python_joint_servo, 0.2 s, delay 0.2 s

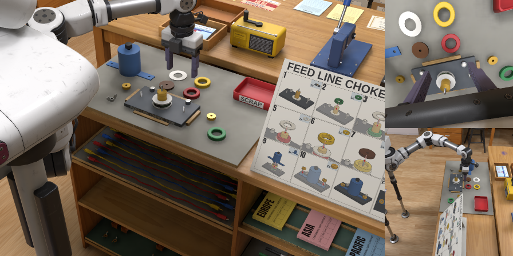R joints -51 104 90 84 76 91 -39, 810 81 121, 1 0 -100, 11 -99 0, 73. Torso joints 475. Base. Camera -223 -704 929, 64 46 -62, 59 -80 2
arm.servo_j([-0.885, 1.823, 1.570, 1.460, 1.329, 1.592, -0.686])
arm.gripper.move(0.073)
torso.move(0.475)
base.move(0.000, 0.000, 0.000)

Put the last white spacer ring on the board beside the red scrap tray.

arm.servo_j([-1.082, 1.813, 1.553, 1.738, 1.329, 1.539, -0.764])
